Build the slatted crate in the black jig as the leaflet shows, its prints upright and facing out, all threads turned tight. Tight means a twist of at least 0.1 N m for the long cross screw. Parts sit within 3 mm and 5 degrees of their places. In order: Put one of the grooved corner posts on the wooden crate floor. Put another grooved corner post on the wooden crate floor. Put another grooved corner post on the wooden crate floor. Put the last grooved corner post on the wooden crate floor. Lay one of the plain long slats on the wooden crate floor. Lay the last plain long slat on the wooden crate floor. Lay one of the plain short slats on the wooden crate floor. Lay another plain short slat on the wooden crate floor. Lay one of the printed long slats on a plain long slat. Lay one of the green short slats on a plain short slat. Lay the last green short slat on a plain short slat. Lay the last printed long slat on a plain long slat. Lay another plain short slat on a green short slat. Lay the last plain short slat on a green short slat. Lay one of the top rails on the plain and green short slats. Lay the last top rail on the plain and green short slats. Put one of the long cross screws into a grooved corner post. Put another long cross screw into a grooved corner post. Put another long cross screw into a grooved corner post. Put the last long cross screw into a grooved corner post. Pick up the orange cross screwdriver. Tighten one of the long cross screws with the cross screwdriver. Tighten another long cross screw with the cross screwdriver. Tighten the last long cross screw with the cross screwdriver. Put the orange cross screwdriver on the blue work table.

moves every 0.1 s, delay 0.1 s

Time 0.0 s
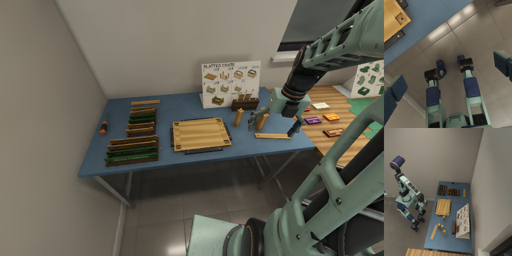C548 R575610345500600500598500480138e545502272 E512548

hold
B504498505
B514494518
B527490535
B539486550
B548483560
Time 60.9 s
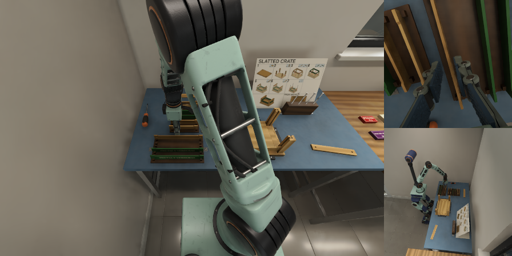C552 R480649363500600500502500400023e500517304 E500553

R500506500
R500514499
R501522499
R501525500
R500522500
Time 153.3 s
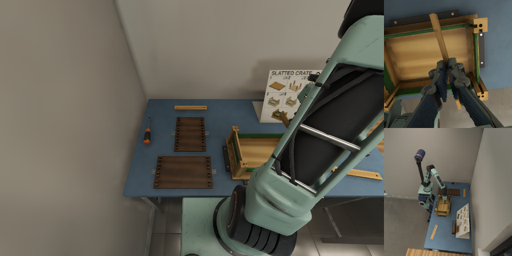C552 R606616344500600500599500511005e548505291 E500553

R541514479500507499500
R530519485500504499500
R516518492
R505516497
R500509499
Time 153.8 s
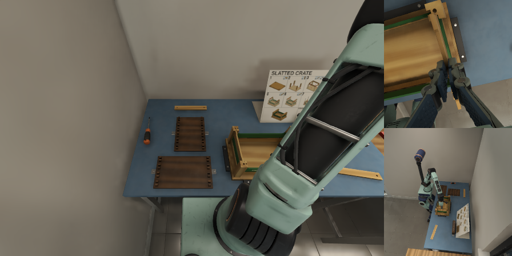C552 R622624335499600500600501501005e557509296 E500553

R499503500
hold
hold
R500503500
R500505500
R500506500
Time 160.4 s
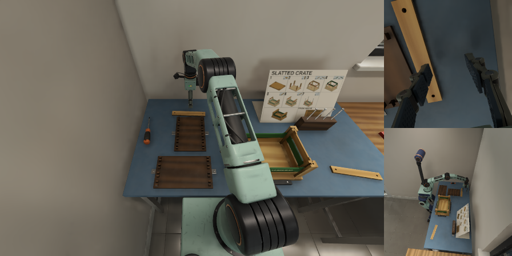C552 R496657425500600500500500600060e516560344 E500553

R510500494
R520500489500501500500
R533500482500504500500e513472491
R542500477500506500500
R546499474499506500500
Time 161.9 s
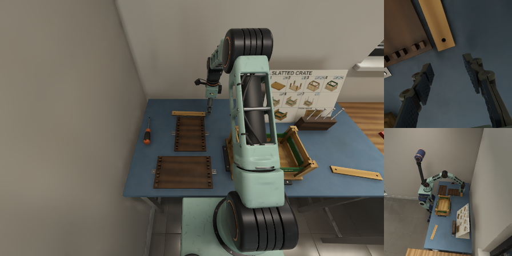C552 R525658410500600500510500599054e529540336 E500553

R477500502500500500506
R462500502500499500500
R451500503500498500500
R446500503500498500500
R445500504500498500500
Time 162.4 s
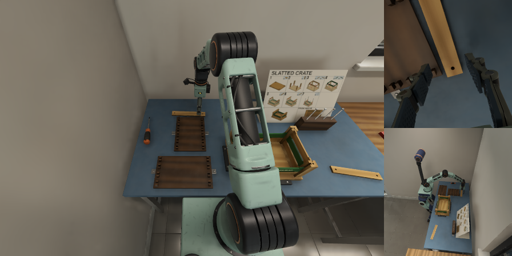C552 R507658411500600500509500600060e522542337 E500553

R444500504500497500500
R444500504
R445500503500498500500
R449500503501498501500
R459501503
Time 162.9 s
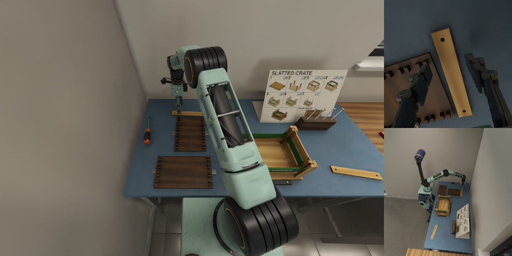C552 R477657412501600500505500600060e507550338 E500553

R472500502
R487500501500500500500
R496500500
hold
hold
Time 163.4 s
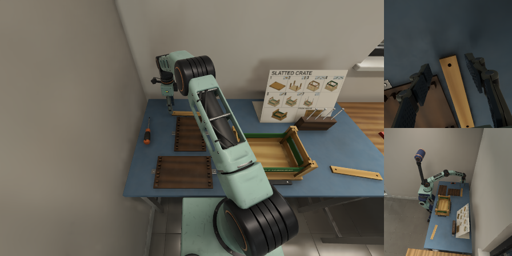C552 R467657413500600500504500600060e501556338 E500553

hold
R500510500
R501520500
R501524499
R500520500
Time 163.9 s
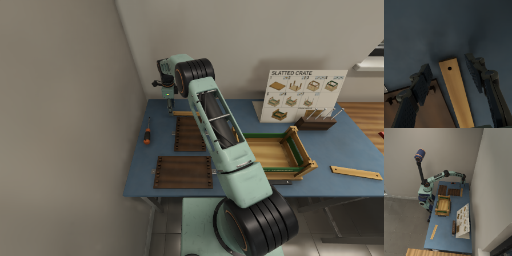C552 R467663413500600500504500600060e501558339 E500553

R500513500
hold
hold
R500500499500500500460
R500500500500500500460
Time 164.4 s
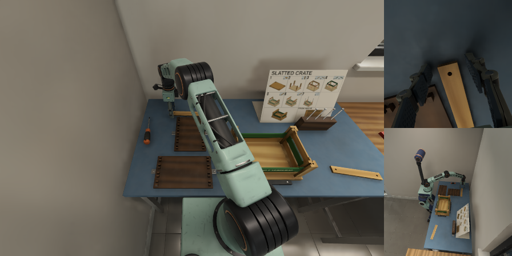C552 R467667413500600500504500600060e500562340 E500553

R500500500500500500460
R500500500500500500460
R500500500500500500464
hold
hold
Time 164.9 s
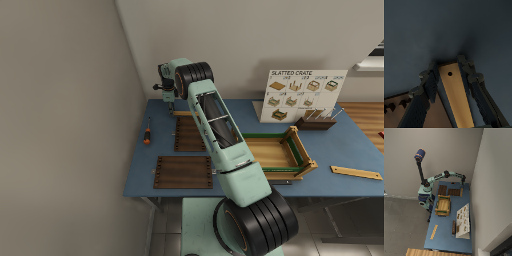C552 R467667413500600500504500600033e500561340 E500553

hold
R500491500
R500480500
R500466500e499482493
R502457498500502500500
R508452495500506500500
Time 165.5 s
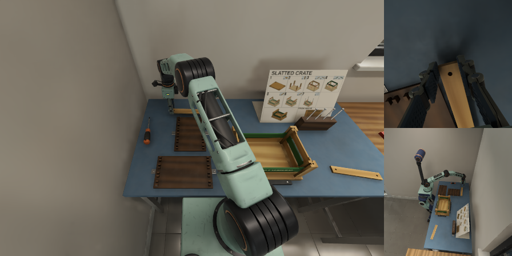C552 R467660413500600500504500600033e501557338 E500553

R515452490499510500500
R520458487499512500500
R523466484499513499500
R525474483499514499500
R527478483499516499500
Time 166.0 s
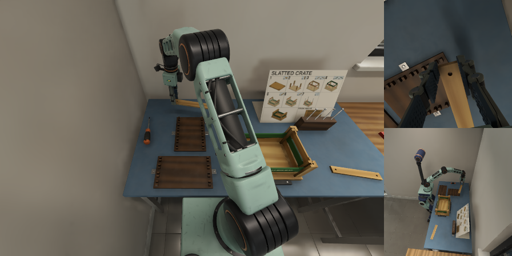C552 R475636407500600501522499598033e506537330 E500553

R529481481499517500500
R531483480499518500500
R533485478499518499500
R534487478499518499500
R535489477499518500500
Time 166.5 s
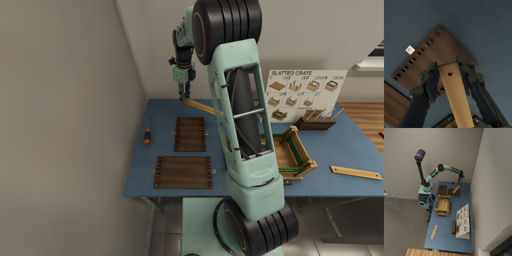C552 R491626397500600501552500585033e513522318 E500553

R535491477499518500500
R535493477499518499500
R535494477499518499500
R535495477499518499500
R536496477499518499500
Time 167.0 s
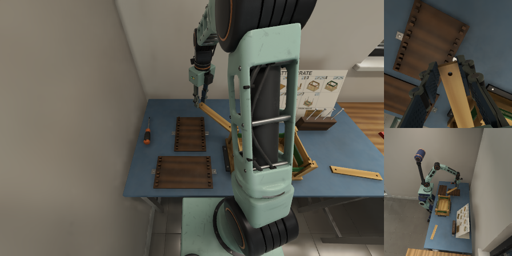C552 R511622385500600500578500563033e520512307 E500553

R536497477500519500500
R535498477500518500500
R536498476499518499500
R535499476499518499500
R536500476499517500500
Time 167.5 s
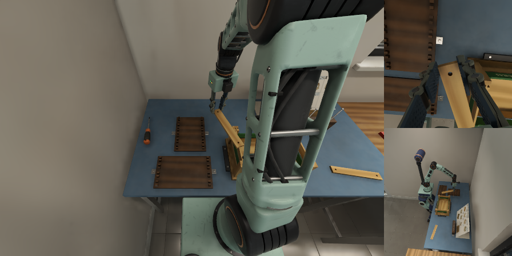C552 R530620372500600501594500533033e526506296 E500553

R539500475499516500500
R542502473499514500500
R541504472500512499500
R534507477500508499500
R525510484499505499500
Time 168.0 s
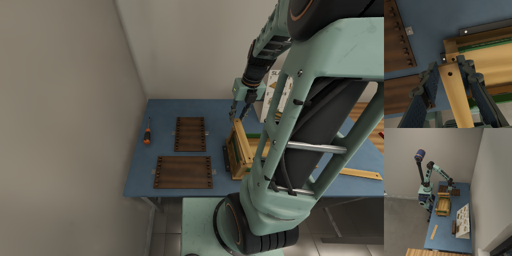C552 R551621358500600501600500505033e532502287 E500553

R513513492
R504513497
R500508499
hold
hold
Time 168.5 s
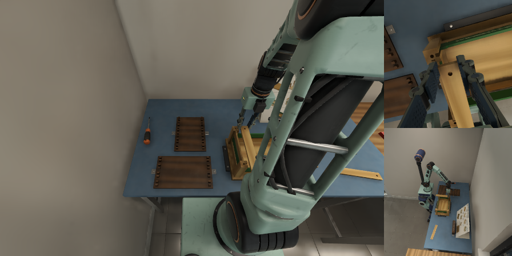C552 R558627354501600500600499501033e534503289 E500553

hold
R495503506499500501500
R490505511e493505513
R488506512
R488506512499500500500
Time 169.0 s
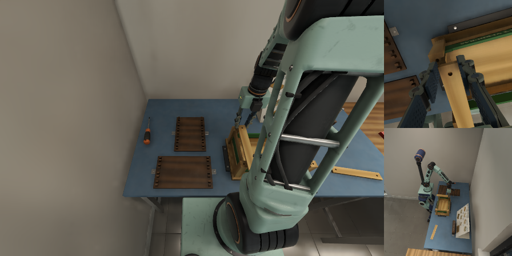C553 R555628356500600499600500501033e532504292 E500553

R490506510499500501500
R492507508
R496506505
R499505502
R500504500
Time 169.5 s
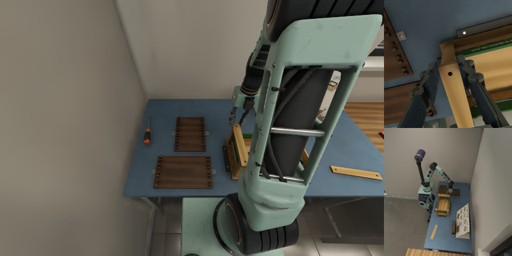C552 R551632361499600498600501501033e530506298 E500553

R500503499
hold
hold
R500501500500500500517
hold
hold
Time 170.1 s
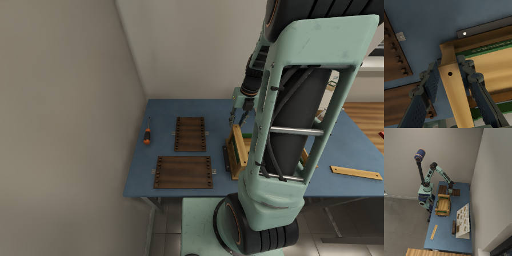C552 R551632361499600498600501501034e530506298 E500553

hold
hold
hold
R500495500
R500487500
R504482498
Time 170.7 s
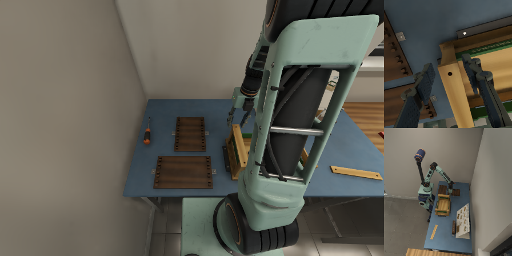C552 R551632361499600498600501501050e530506298 E500553

R510482495499502500500
R520487491499510500510
R529492487500520500500
R533496484500527500500
R533498484500530500500
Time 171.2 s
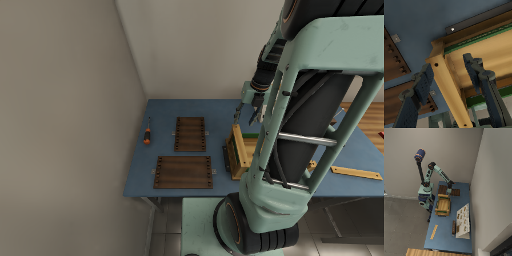C552 R559624357499600498599501485060e533504292 E500553

R532500485500532499500
R532500485500534499500
R532500484500534499500
R532500484500534499500
R533500484500535499500
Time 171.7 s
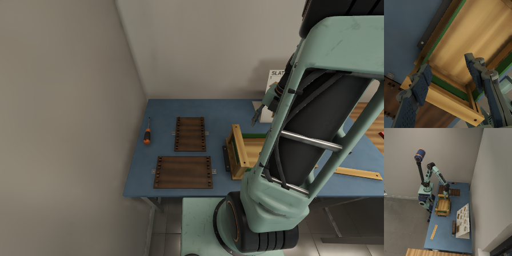C552 R577624349498600499573501431060e536503291 E500553

R533500484500535499500
R532500485500533499500
R532500485499533499500
R533502484499531499500
R535504484500528499500
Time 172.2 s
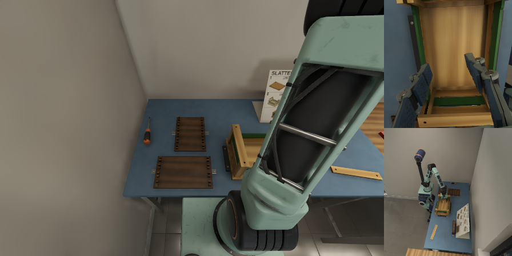C552 R595624340499600500516500401060e539505294 E500553

R532507485500522499500e508508517
R522510489500512499500
R511509494
R504504498500501500500
hold
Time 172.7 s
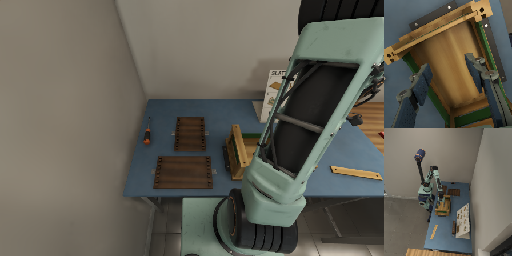C552 R608628333500600500484500401060e544508301 E500553

hold
hold
B499499500
B499497500
B498493500
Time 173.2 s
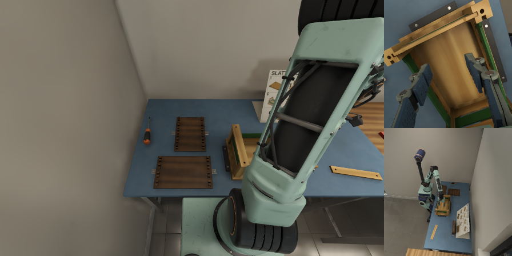C552 R609628334499600500483500401060e544509301 E500553

B498489500
B497485500
B497482500
B496480500
B495477500
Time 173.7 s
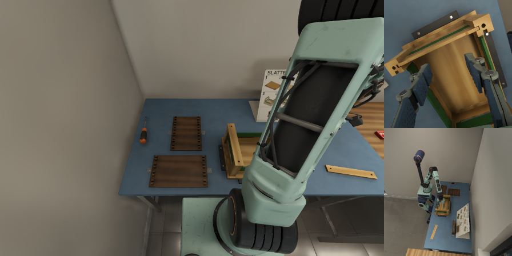C552 R609628334500600500483500401060e544509301 E500553

B494473500
B494470500
B494468500
B493467501
B493465501
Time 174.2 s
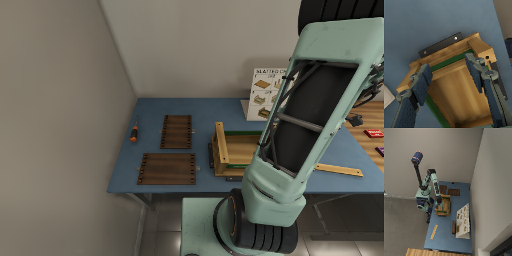C552 R608628334499600500483500401060e544509301 E500553

B492463500
B492462500
B492461500
B492462500
B492461500
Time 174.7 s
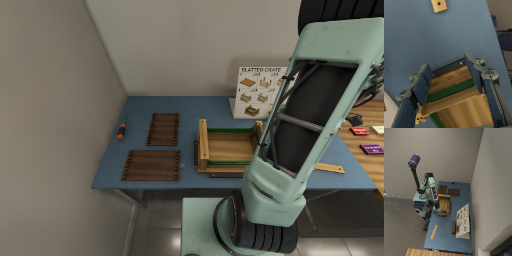C552 R608628334499600500483500401060e544509301 E500553

B492461500
B493462500
B493464500
B493465501
B493466501
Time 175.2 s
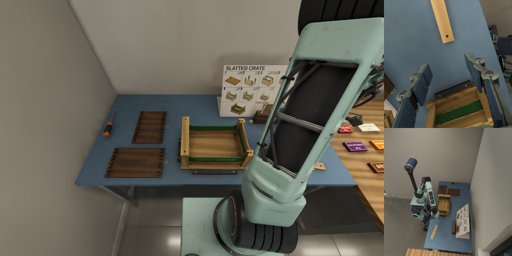C552 R608628334499600500483500401060e544509301 E500553

B493468500
B494471500
B495473500
B495476500
B495479500
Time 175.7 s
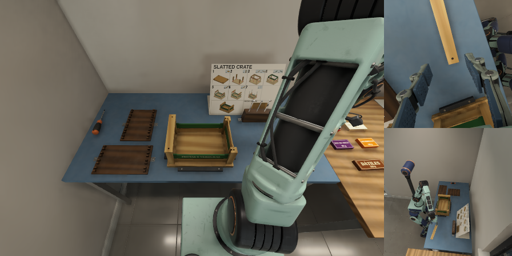C552 R608628334499600500483500401060e544509301 E500553

B496482500
B497485500
B498489500
B499493500
hold
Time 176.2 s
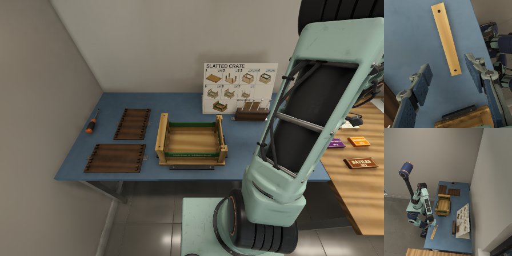C552 R608628334499600500483500401060e544509301 E500553

hold
hold
hold
R500502500
R500509500
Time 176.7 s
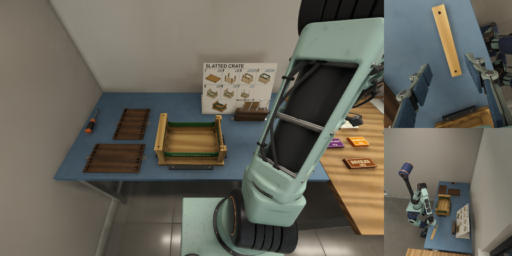C552 R608628334499600500483500401060e544509301 E500553

R500519500
R499533500
R499543500
R500547500500500499500
R500545499
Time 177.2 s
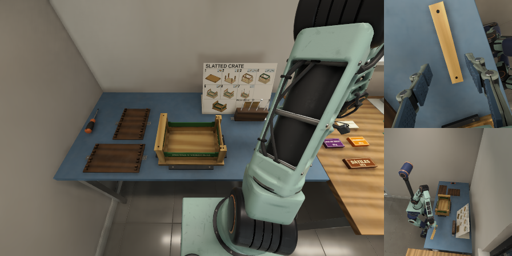C552 R608641334499600500483500401060e548513309 E500553

R499536499
R499523500
R500511500
hold
hold
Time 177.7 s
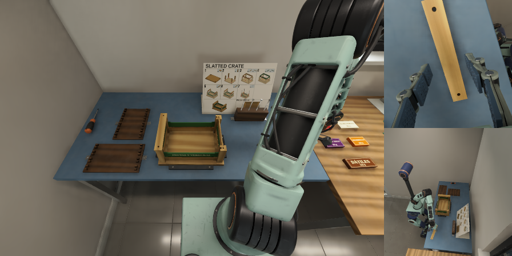C552 R608658334500600500483500401060e554521316 E500553

hold
hold
R499510499
R499520499
R500524500
